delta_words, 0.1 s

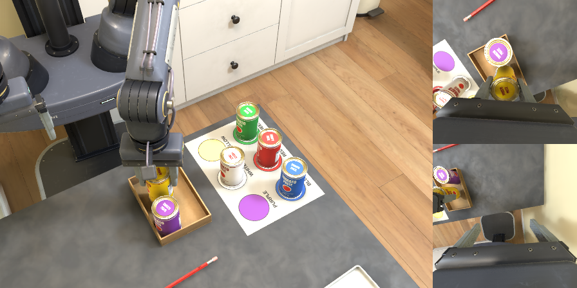R -355 635 504, 0 100 0, -91 0 -41, 110. L -124 780 524, 0 100 -1, -100 0 1, 52. Camera 874, -1 79 62, 100 1 0

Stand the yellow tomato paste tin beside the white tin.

R away 1 tipaway 0 L right 30 up 21 away 41 tipaway 0 close 12
